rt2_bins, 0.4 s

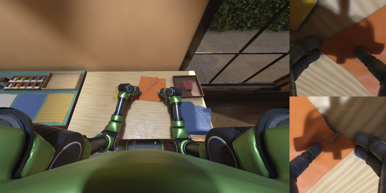R 494 -167 817, 0 0 -100, -78 -63 0, 52, tips 0 -35 145, 12 34 147, -12 34 147. L 515 84 817, 0 0 -100, 61 -79 0, 56, tips 0 37 145, 12 -36 146, -12 -36 146. Base. Head 0 62. Camera 96 0 1625, 47 0 -88, 0 -100 0

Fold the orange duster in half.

0 130 129 128 128 128 128 211 128 142 125 128 117 126 128 117 126 130 126 128 129 128 128 204 128 114 126 128 138 126 128 138 126 128 128 128 128 128
